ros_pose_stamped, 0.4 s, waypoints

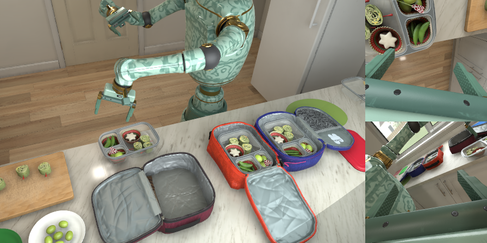R 445 -94 264, -28 96 -7, 90 24 -36, 110. L 647 389 157, 33 -5 -94, 90 -30 33, 110. Camera 788 1322 974, -32 -67 -67, -92 38 6
right_pose: {position: {x: 0.4454, y: -0.0942, z: 0.2642}, orientation: {x: -0.538, y: -0.495, z: -0.301, w: 0.612}}
right_gripper: {position: 0.1100}
left_pose: {position: {x: 0.6466, y: 0.3885, z: 0.1573}, orientation: {x: 0.796, y: 0.581, z: 0.120, w: 0.118}}
left_gripper: {position: 0.1100}

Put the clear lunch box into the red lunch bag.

right_pose: {position: {x: 0.4453, y: -0.0942, z: 0.2645}, orientation: {x: -0.538, y: -0.495, z: -0.301, w: 0.612}}
left_pose: {position: {x: 0.6464, y: 0.4542, z: 0.1814}, orientation: {x: 0.684, y: 0.697, z: 0.211, w: -0.034}}
